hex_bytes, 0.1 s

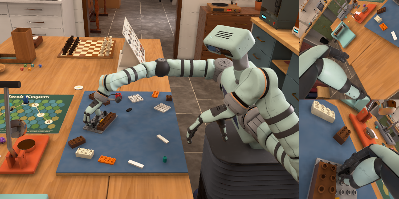R -232 734 1045, -1 100 -5, -78 -4 -63, 8, tips 13 28 104, 20 47 105, 5 49 105. L 174 472 621, 0 100 0, 100 0 4, 81, tips 13 10 103, 18 -89 104, 3 -90 105. Base. Camera 775, 2 50 87, 100 -3 0

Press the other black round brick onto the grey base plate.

8008037E9800800800FFF800800800800800800800800800800800800800800800000800800800800800800800800800800800800
